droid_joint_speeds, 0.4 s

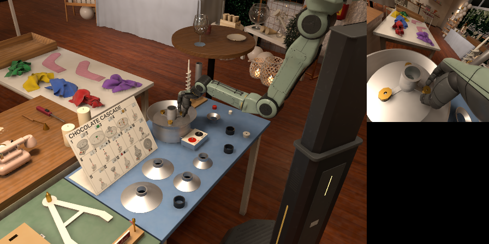R joints -28 9 86 -14 -60 39, 604 257 121, 2 17 -99, 100 -9 0, 16, tips 19 31 148, 21 80 150, 8 52 89, -13 48 80. Torso joints 828. Base. Camera -770 996 1113, 73 -40 -56, -46 -89 3

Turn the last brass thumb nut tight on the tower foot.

[0.16, 0.00, 0.00, 0.44, 0.08, -0.71, 0.86, 0.000, 0.000, 0.000, 0.000, 0.000, 0.000, 0.000, 0.000, 0.000, 0.000, 0.000, 0.000, 0.000, 0.000, 0.000, 0.000]
